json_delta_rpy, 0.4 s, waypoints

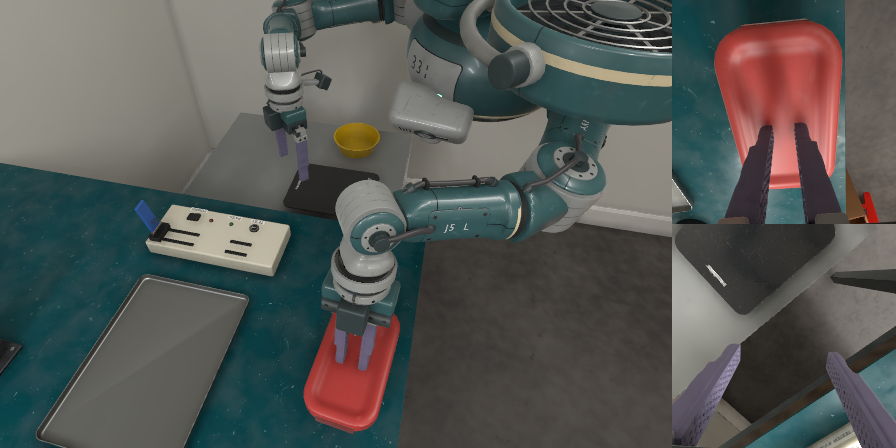R 350 -125 52, 0 0 -100, 0 100 0, 80. L 476 297 77, 14 11 -98, -65 76 -1, 19. Camera 610 494 600, -33 -58 -74, -86 52 -2

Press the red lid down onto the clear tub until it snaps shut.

{"right": {"position": {"x": -2.1, "y": -1.8, "z": 0.1}, "rotation": {"roll": -0.1, "pitch": 0.1, "yaw": 0.0}}, "left": {"position": {"x": -3.7, "y": -0.9, "z": -4.0}, "rotation": {"roll": -0.3, "pitch": 0.9, "yaw": 0.0}, "grip": 0.74}}
